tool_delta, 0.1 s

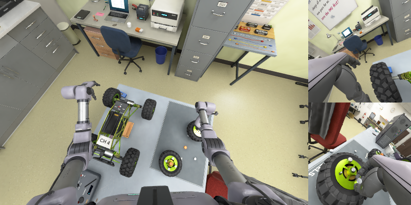R 383 909 136, 0 100 0, -31 0 -95, 10, tips 15 34 124, 21 59 125, 5 59 125, -12 42 56, -28 39 52. L -440 700 361, 0 100 0, 4 0 -100, 96, tips 15 12 123, 26 -105 124, 5 -106 125, -16 -106 122, -40 -102 103. Base. Camera 1773, 0 93 36, 100 0 0

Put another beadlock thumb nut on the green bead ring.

R500500503500500500490t502515495i499493498m500493497r500500501l500500501 L500500500500500500500 B500500500
